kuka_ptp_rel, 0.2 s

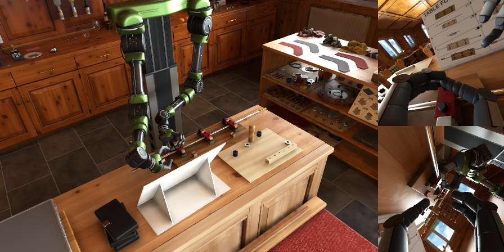R joints 30 31 63 37 -109 -160, 517 -320 982, -46 82 -33, -60 -1 80, 41, tips 0 -30 145, 12 29 147, -12 29 147. L joints -69 9 79 -57 -47 136, 464 -209 953, 98 18 -11, 9 -84 -53, 0, tips 0 7 127, 12 -1 127, -12 -11 131. Torso joints 690. Base. Camera 1543 -829 1967, -69 43 -58, 57 82 -6

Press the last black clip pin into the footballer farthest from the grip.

R: PTP_REL {A1 0.00, A2 0.03, A3 -0.06, A4 -0.01, A5 0.02, A6 -0.01}
L: SET_middle({middle_x 0.0, middle_y 1.2, middle_z -0.5})
